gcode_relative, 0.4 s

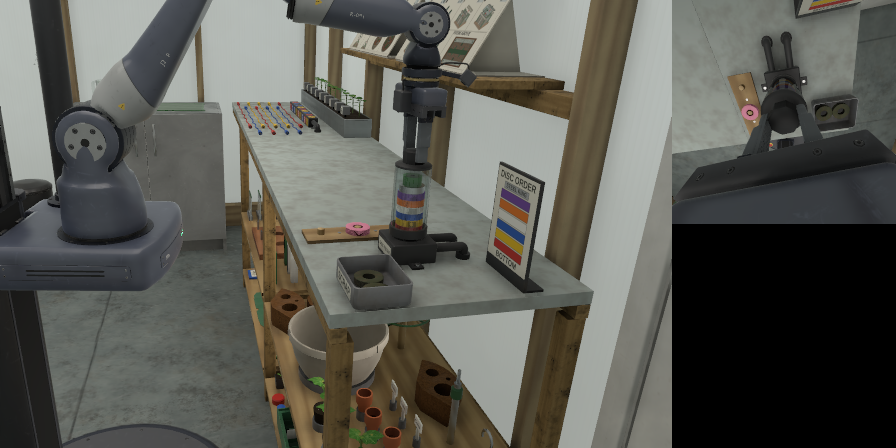R 623 23 206, 0 0 -100, 30 -95 0, 38. Base. Camera 414 -976 434, 6 94 -35, 100 -6 4

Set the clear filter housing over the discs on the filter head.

G91 G1 X-0.1 Y0.2 Z-0.4 A0.0 B0.0 C-1.4 S28.6
